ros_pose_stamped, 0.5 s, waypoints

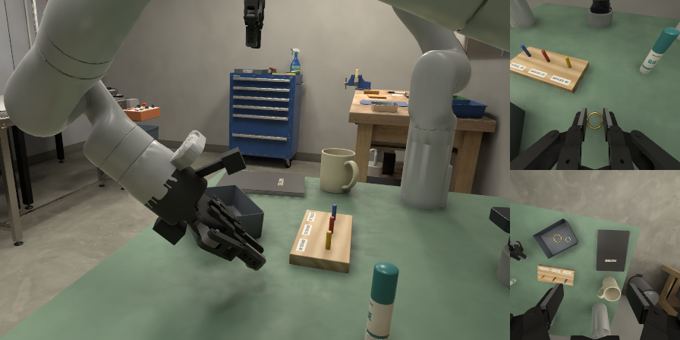R 451 -304 338, 0 0 -100, 0 -100 0, 85. L 418 49 51, -74 -13 -66, -17 99 0, 24. Camera 372 518 301, 8 -96 -28, -100 -9 3
right_pose: {position: {x: 0.4508, y: -0.3037, z: 0.3379}, orientation: {x: -1.000, y: 0.001, z: 0.000, w: 0.000}}
right_gripper: {position: 0.0853}
left_pose: {position: {x: 0.4180, y: 0.0486, z: 0.0512}, orientation: {x: 0.077, y: -0.907, z: 0.035, w: 0.412}}
left_gripper: {position: 0.0236}

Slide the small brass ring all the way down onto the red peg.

left_pose: {position: {x: 0.3531, y: -0.0259, z: 0.0979}, orientation: {x: 0.077, y: -0.907, z: 0.035, w: 0.412}}
left_gripper: {position: 0.0210}
